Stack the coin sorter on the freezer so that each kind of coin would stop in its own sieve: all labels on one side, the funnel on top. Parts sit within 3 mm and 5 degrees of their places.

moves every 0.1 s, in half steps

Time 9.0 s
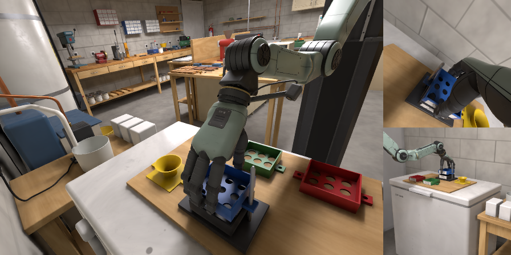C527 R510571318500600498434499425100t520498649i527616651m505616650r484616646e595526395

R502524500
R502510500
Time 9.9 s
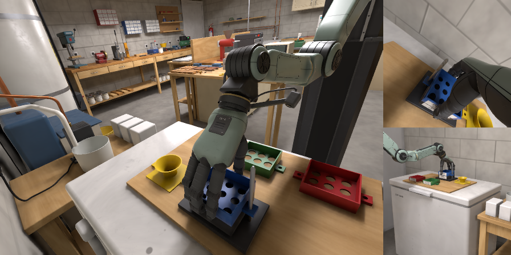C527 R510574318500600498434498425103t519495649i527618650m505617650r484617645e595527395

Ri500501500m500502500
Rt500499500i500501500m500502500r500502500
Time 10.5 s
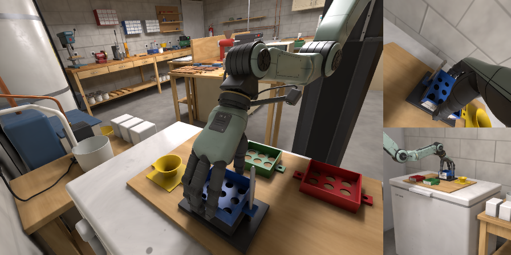C527 R510571318499600498434498425113t520491648i528622650m505623650r484624646e595527395

R510438512
R523442527t500499500
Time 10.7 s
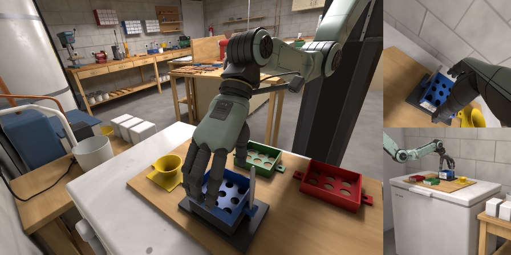C527 R511567319499600498434498425115t520488648i528625649m505625650r484626646e596527396

R541462547
R557482561
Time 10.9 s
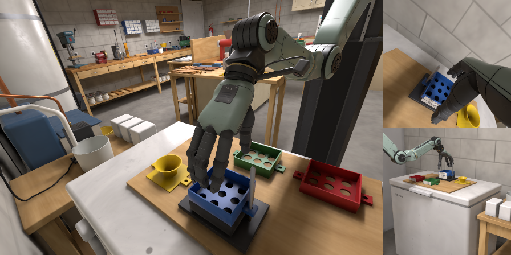C527 R515560324499600498434498425115t520487647i528623650m505625650r484626646e599531399

R570494564
R581504554502500498500
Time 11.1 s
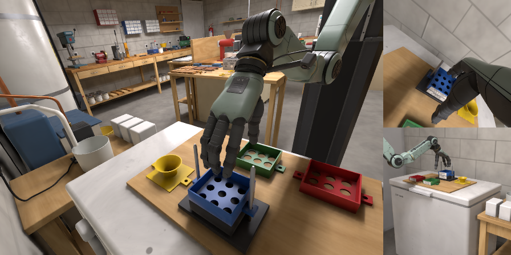C527 R522559331499600498434497425115t520487648i528623650m505625650r484626645e604537404

R591516536
R594524512
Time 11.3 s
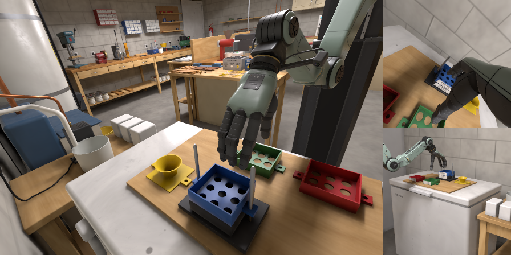C527 R530560335499600498434497425115t520487648i528623650m505625650r484626646e612542408

R596530492
R596532480504498498500
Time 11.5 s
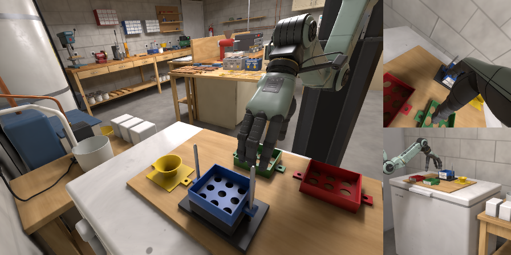C527 R543563335499600498434498425115t520487648i528623650m505625650r484626645e619546410

R593532478
R591532478
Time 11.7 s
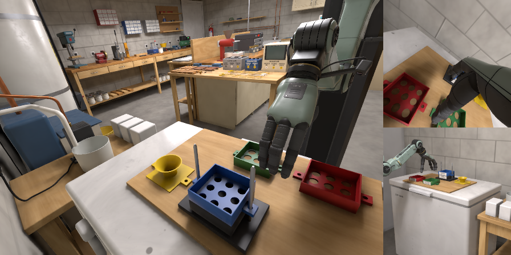C527 R553567333499600499434499425115t520487648i528623650m505625650r484626645e626548412

R589532478
R582528478
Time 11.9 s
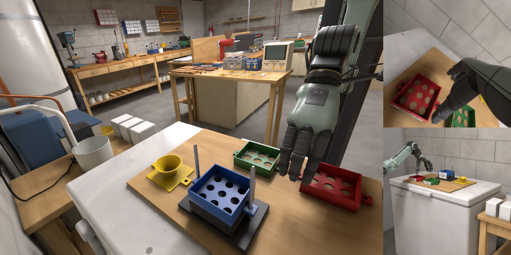C527 R563570330499600500434499425115t520487648i528623650m505625650r484626645e632550414

R568522482
R550518489
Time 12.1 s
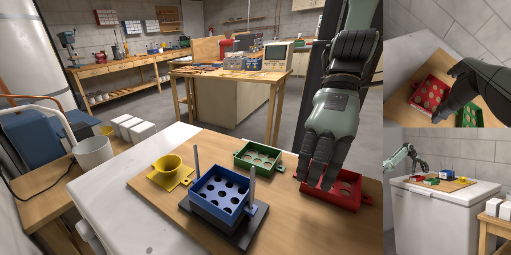C527 R571573328499600500434499425115t520487648i528623650m505625650r484626645e636551416

R532510491
R516506496
